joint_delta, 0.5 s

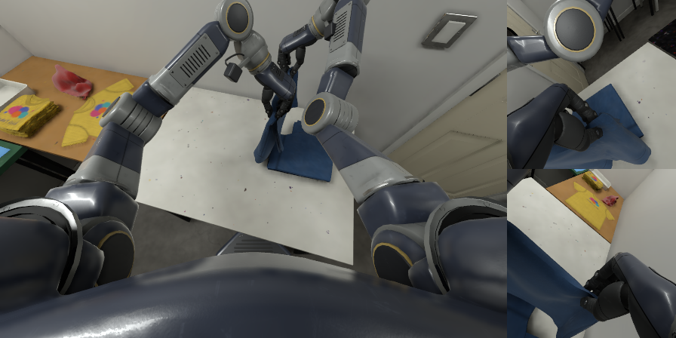R joints -6 80 27 36 9 -104 -74, 656 -117 1102, 0 0 -100, 26 97 0, 3, tips 16 32 125, 21 51 126, 2 50 126, -13 48 122, -28 49 110. L joints 9 78 -60 73 95 -88 -44, 465 -65 1102, 0 0 -100, 26 97 0, 2, tips 16 -33 125, 21 -51 126, 8 -49 126, -13 -48 122, -28 -49 109. Torso joints 633. Base. Head 0 63. Camera 99 0 1474, 45 0 -89, 0 -100 0

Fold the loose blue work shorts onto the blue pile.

R496500504499505507502497t503535485i497479490m503490495r500500500l500500500 L505504498502497492500499t503465485i498520491m497511494r500501500l500499500 B500500500
